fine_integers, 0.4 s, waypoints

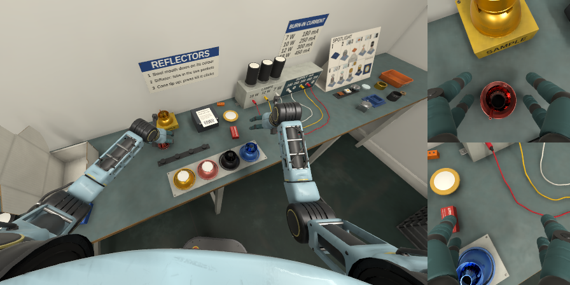R 616 -199 921, 53 -1 -85, -2 -100 0, 112, tips 19 -66 131, 19 66 131, -19 66 131, -19 -66 131. L 570 285 834, 48 5 -87, 9 -100 -1, 74, tips 19 45 131, 19 -45 131, -19 -45 131, -19 45 131. Base. Camera 127 6 1456, 58 4 -82, 7 -100 0
61581,-19886,92088,30103,-337,8687,11170,1857,-6582,13083,1857,6593,13094,-1857,6587,13102,-1857,-6555,13123,57039,28472,83439,-30109,-1364,-7809,7352,1858,4507,13132,1857,-4465,13118,-1857,-4514,13135,-1857,4478,13098,0,0,0

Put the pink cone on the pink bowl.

61554,-19869,92102,30100,-335,8683,11170,1857,-6582,13059,1857,6583,13102,-1857,6582,13140,-1857,-6639,13156,57039,28472,82639,-30213,-1273,-7878,7175,1858,4268,13132,1857,-4184,13117,-1857,-4283,13134,-1857,4197,13097,4,-41,-3
